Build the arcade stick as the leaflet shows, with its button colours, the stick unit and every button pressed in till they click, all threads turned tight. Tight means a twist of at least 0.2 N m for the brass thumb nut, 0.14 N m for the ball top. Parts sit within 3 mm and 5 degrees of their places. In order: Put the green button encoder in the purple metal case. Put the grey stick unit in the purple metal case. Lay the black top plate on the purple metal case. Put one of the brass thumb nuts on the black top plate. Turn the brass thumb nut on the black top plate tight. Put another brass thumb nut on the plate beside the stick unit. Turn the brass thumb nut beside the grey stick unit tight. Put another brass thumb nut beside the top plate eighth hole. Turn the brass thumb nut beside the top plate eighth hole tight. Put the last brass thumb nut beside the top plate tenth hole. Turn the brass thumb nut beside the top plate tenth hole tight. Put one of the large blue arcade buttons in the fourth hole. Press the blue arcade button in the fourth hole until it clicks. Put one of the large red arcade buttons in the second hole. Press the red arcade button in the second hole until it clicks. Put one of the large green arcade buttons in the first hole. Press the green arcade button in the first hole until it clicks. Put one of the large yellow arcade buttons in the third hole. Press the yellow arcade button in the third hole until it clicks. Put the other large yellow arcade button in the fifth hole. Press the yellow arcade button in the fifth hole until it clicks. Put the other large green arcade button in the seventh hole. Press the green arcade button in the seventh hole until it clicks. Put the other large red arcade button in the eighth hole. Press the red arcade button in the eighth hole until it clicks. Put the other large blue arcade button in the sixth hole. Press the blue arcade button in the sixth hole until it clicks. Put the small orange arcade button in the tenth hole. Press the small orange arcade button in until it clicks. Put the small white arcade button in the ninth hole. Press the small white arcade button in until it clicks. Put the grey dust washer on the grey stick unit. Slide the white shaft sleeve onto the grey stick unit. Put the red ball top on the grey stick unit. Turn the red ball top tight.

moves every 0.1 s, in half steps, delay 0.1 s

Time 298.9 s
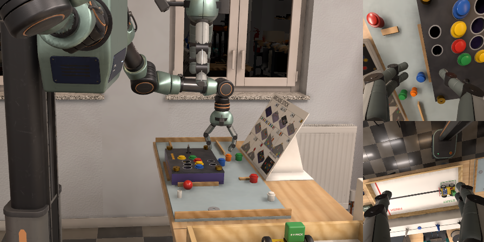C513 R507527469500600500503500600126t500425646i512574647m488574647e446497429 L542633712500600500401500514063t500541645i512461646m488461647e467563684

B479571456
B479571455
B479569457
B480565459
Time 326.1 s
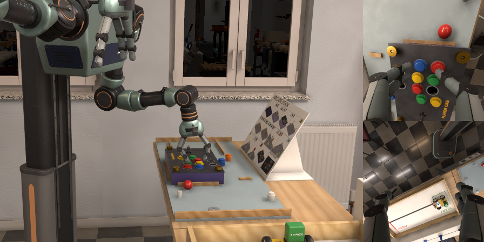C513 R464527519500600500531500595126t500425646i512574647m488574647e392496501 L516636681517599502402517488047t500532646i512469646m488468647e433585709

L499520503
L499518503
hold
Lt500504501
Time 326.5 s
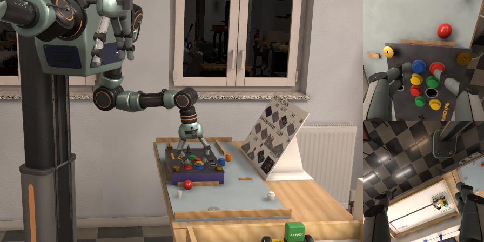C513 R463527519500600500531500595126t500425646i512574647m488574647e392496501 L516638681517599502402517488043t500529644i512469646m488469647e433585709

hold
L508506510498496505500t500514502i500492501m500492500
L514490517496488523500t500516502i500491500
L529482541495472528500t500517502
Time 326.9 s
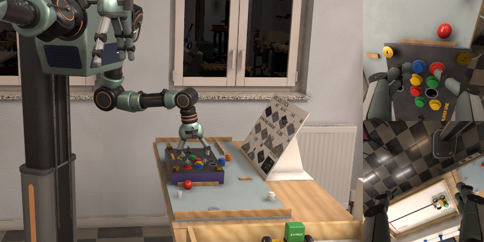C513 R463528519500600500531500595126t500425646i512574647m488574647e392496501 L516638681515599502402515487046t500531644i512468647m488468647e435586710

L544482567495452519500t500507500
L553492592496434509500t500498500
L560498604498424501500t500495499
L563502609500418500500
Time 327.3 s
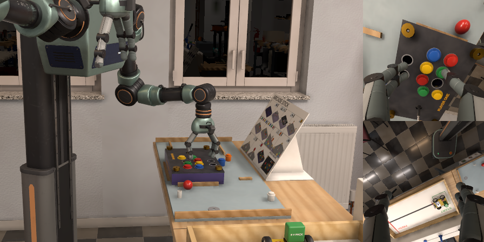C513 R464528519499600500531500595126t500425646i512574647m488574647e392496501 L524636693500600500409500458067t500545646i512461646m488461647e453581728

L564506608500416500500
L564510604499420498500t500499500
L557510592499430498500
L543512570500446500500
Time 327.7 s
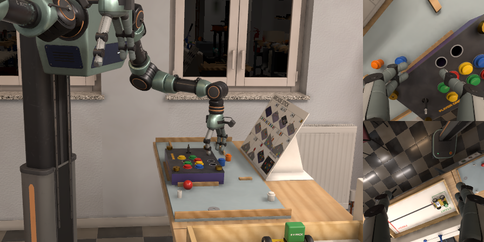C513 R464527519500600500531500595126t500425646i512574647m488574647e392497501 L537637714500600500447500415063t500541645i512460646m488461647e464568744

L527518549502462499500
L514516529502478499500
L503508514501490497500
L501500502
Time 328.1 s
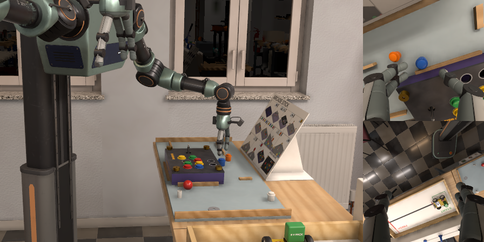C513 R464527519499600500531500595126t500425646i512574647m488574647e392497501 L544641726499600500474500403063t500541645i512460646m488461647e469566745

hold
hold
hold
hold
hold
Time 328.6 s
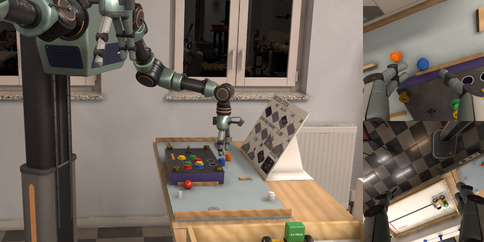C513 R464527519500600500531500595126t500425646i512574647m488574647e392497501 L545641726500600500475500403063t500541645i512460646m488461647e469566745

hold
hold
L496498500
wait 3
L498518501t500492500i500508500m500508500
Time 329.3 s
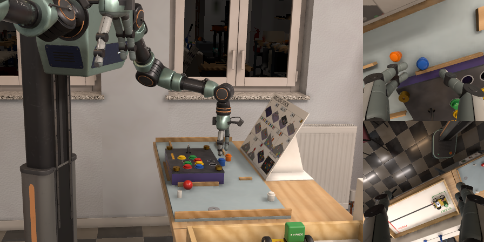C513 R464527519500600500531500595126t500425646i512574647m488574647e392496501 L544641726500600500475500403063t500541645i512460646m488461647e469566745

L498536501501500502500t500488500i500512500m500512500
L497546499t500488500i500512500m500512500
L499544498t500488500i500512500m500513500
L498532501t500488500i500512500m500513500
